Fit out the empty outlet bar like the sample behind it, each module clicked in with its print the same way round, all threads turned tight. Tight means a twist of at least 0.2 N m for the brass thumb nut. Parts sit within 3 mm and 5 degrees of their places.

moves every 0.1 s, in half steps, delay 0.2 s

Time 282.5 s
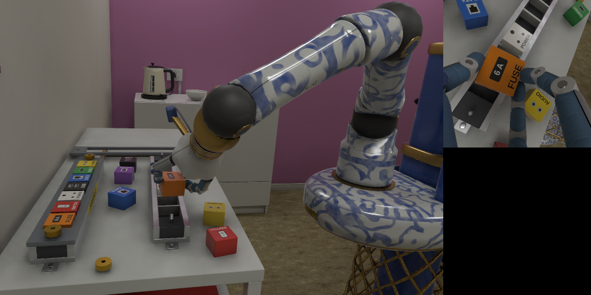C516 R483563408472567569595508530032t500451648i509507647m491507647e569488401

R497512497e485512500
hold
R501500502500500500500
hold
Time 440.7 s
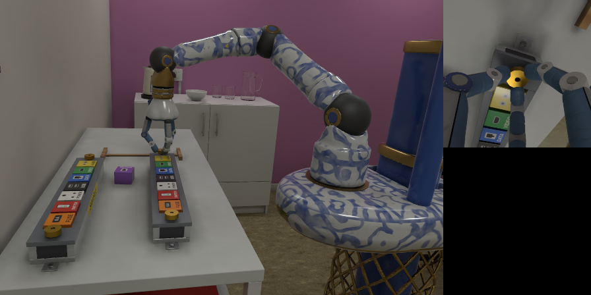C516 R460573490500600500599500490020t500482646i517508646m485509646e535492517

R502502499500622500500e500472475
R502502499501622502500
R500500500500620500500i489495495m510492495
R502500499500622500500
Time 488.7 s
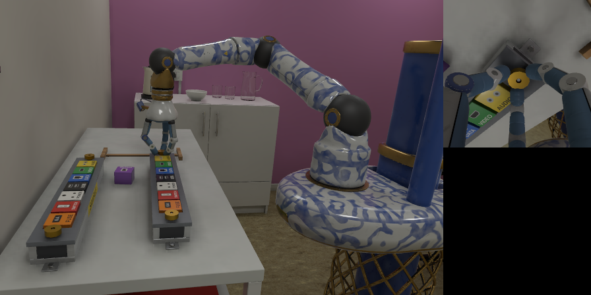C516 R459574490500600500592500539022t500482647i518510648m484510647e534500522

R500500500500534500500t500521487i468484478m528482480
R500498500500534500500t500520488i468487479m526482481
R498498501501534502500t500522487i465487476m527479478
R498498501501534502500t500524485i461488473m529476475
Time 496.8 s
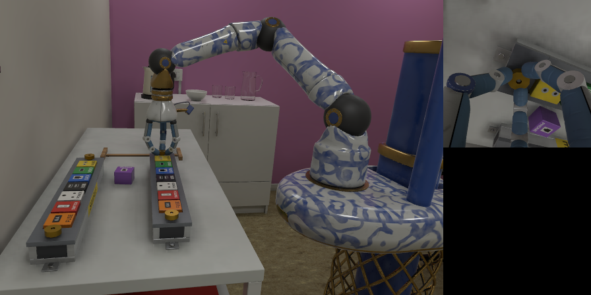C516 R459575491500600500506500400018t500485645i518505646m487512646e534487513

R500500500500498500500t501523487m523467474
Rt502523486i458500473
Rt502523486
Rt502523486i459500474
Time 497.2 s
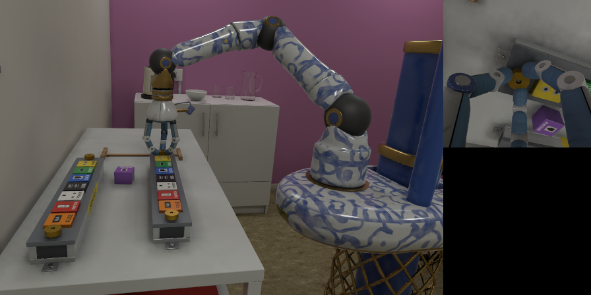C516 R459575491500600500503500400018t500485646i517505646m487512646e534487512

Rt502523486m525468473
R498498499t501515492i470495483m519477484
R498490499t500504499i493500498m505494498
R498478499t500499500i501500500m500501500
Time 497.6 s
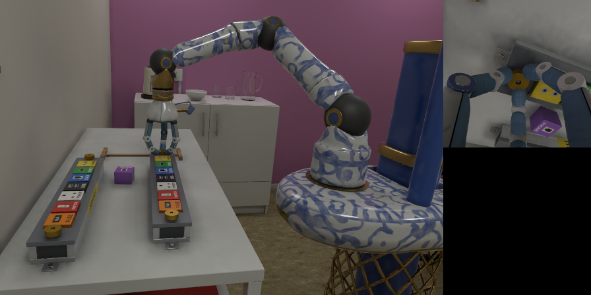C516 R460575491500600500504500400018t500485645i516507646m485511646e534487512

R498458501t500499500i501501500m499501500
R500444500501502502500t500498499i500501499m498501499
R504444499502500508500t500493500i505504500m494502500
R510444497504500515500t500487500i509507500m489504500
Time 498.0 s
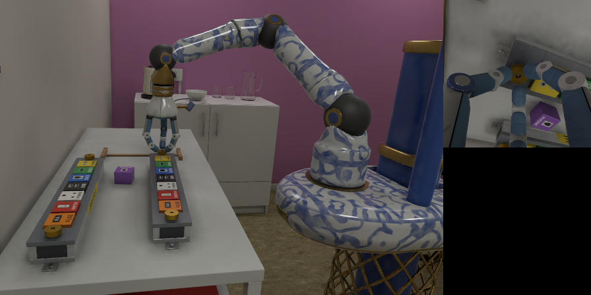C516 R459570491500600500503500400019t500484646i517507646m485511646e535485511

R514444496507500525500t500486501i510508500m489504500
R517444495509500533500e580442483
R521446494511500541500i504504500e594438473
R523448494512500544500e603434458
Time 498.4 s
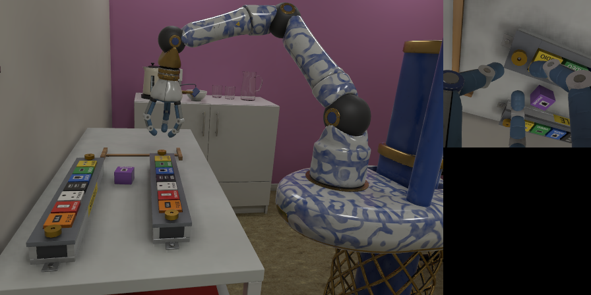C516 R460558491489599503503503400040t500472646i525513646m476515646e544476509

R525450493512500544500t500499500e602436441
R523456494512500544500e596442424
R523470494513500546500e584448405
R519484495511500542500e562456390
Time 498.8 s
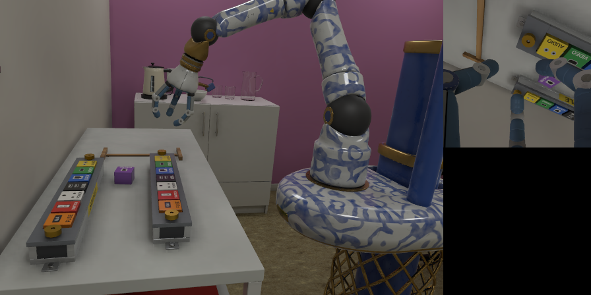C516 R464546490458590511500512401049t500467647i528516646m472516646e565462500

R516498498508500531500e533470394
R509500502507500525500e513480410
R508502500505500517500e509490450
R512496499504498514500e523506531
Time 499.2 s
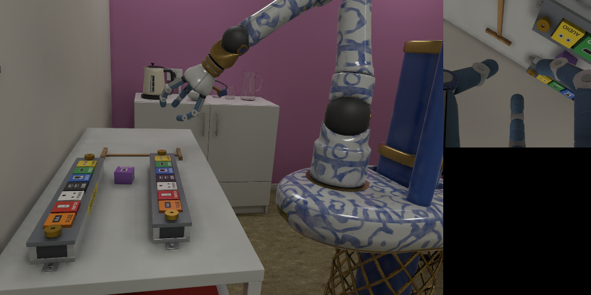C516 R468540489434573518495520402050t500467646i528517646m472516646e579453479

R506498498501498512500e523520591
R498502501e508518575
Re497508528
R498500499
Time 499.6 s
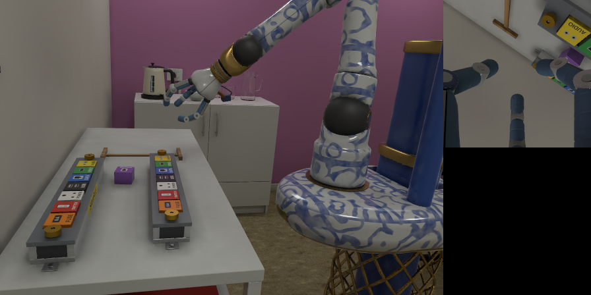C516 R469540489426564519494521403050t500467646i528517646m472516646e582454482

hold
R501500502
hold
hold
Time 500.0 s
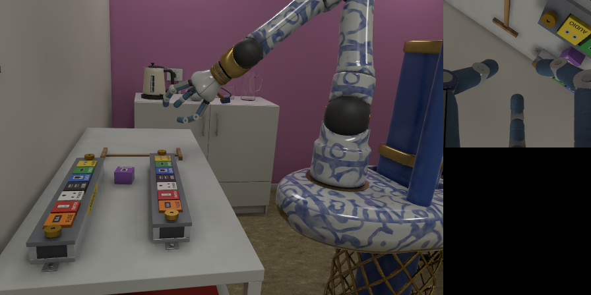C516 R469541488426564519494521402050t500467646i528517646m472516646e582455485

hold
hold
hold
hold
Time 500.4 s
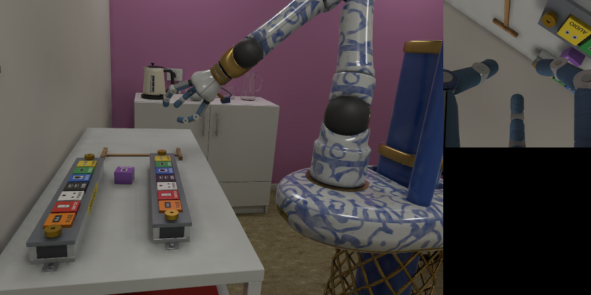C516 R469541489426564519494521402050t500467646i528517646m472516646e582455485

hold
hold
hold
hold
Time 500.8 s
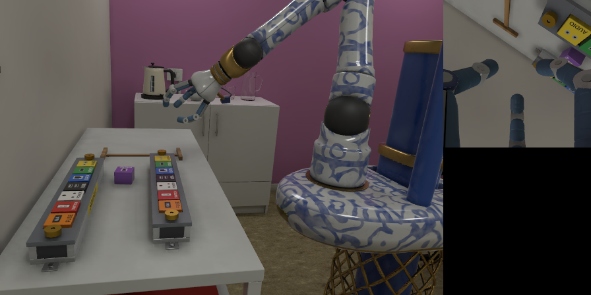C516 R469541489426564519494521402050t500467646i528517646m472516646e582455485

done
